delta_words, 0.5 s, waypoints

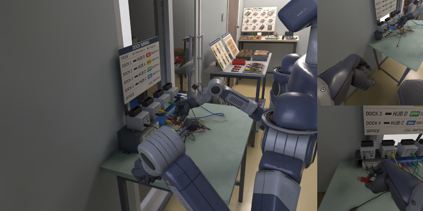R 59 540 1110, -44 81 -38, -67 -2 74, 2, tips 14 33 125, 16 57 126, 6 45 62, -10 43 55, -22 42 51. L -11 440 555, 29 93 24, 64 1 -77, 15, tips 15 -26 124, 15 -68 126, 6 -43 74, -10 -40 66, -21 -39 59. Base. Camera 714, -2 38 92, 100 6 0

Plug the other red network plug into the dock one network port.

R left 22 down 1 away 26 tipaway 1 cw 31 close 2t506530487i506471486m500500500r500500500l501499501 L right 0 close 1t499500500i500500500m500500500r500500500l500500500 B500500500
